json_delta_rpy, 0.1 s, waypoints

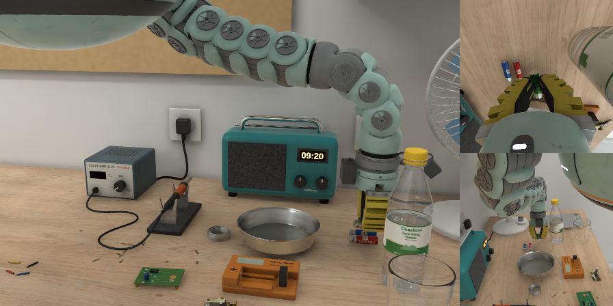R 252 -404 67, 7 2 -100, -99 -14 -7, 10. Camera -524 -324 393, 94 20 -27, 21 -98 0

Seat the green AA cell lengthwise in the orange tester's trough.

{"arm": {"position": {"x": -7.5, "y": 13.5, "z": -0.2}, "rotation": {"roll": -0.1, "pitch": -0.6, "yaw": 0.0}, "grip": 0.11}}
